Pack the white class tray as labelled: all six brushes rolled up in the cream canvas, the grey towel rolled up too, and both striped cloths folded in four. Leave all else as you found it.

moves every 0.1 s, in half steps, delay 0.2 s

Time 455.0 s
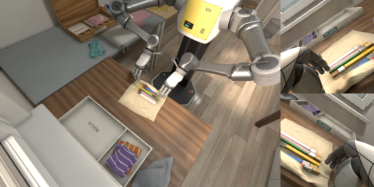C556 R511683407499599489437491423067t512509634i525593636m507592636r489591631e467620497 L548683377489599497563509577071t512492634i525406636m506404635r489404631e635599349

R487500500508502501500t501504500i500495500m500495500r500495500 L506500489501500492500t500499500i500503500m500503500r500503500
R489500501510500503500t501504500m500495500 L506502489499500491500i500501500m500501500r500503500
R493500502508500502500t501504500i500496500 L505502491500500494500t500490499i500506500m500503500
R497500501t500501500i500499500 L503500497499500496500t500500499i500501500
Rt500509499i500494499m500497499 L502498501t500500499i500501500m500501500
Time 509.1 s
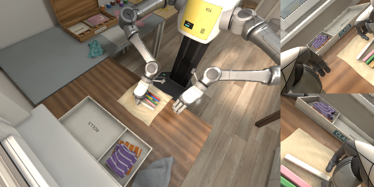C556 R510693361500600500438500421009t517533622i518568623m507547572r489545564e486614458 L563670343493600494578509562060t512488634i525412635m506411635r488410631e673599351

R502502501
R501506503m500501502e504498495
R501508503r500500501e507502492
hold
hold
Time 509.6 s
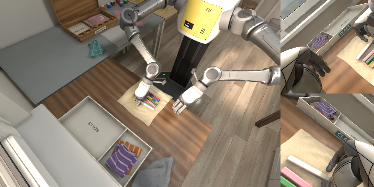C556 R511694361500600500438499421009t517533622i518569624m507547579r489543571e487614457 L563670343493600494578509562060t512488634i525412635m506411635r488410631e673599351

hold
Rt500499500
Rt500502500i500497500
Rt501505500i501494500
hold
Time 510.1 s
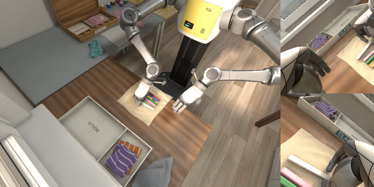C556 R511694361500600500438500421009t517533622i518569624m507547580r489543571e487614457 L563670343493600494578509562060t512488634i525412635m506411635r488410631e673599351

Rt501505500i501494500
Rt501505500i501494500
Rt500502499i500498498
Rt500505498i500496497m500500498r500500498
Rt501506497i501494496m500500496r500500497
